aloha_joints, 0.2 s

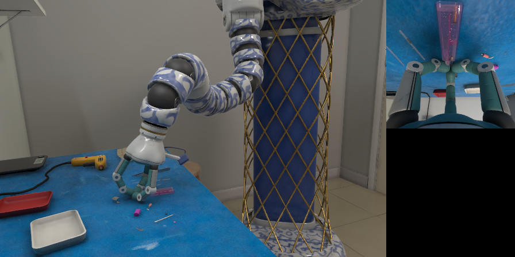R joints -20 13 29 19 28 -37 -1, 831 -402 4, 17 -32 -93, 98 1 18, 2, tips 0 -10 133, 8 6 133, -6 3 132. Torso joints 456. Camera 1402 -108 290, -95 -24 -20, -23 97 -4
[-0.355, 0.231, 0.500, 0.335, 0.493, -0.653, -0.024, 0.01, 0.000, -0.010, 0.133, 0.008, 0.006, 0.133, -0.006, 0.003, 0.132, 0.456]

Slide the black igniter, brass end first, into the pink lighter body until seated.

[-0.354, 0.231, 0.500, 0.335, 0.493, -0.653, -0.024, 0.07, 0.000, -0.015, 0.133, 0.012, 0.008, 0.133, -0.010, 0.005, 0.132, 0.456]
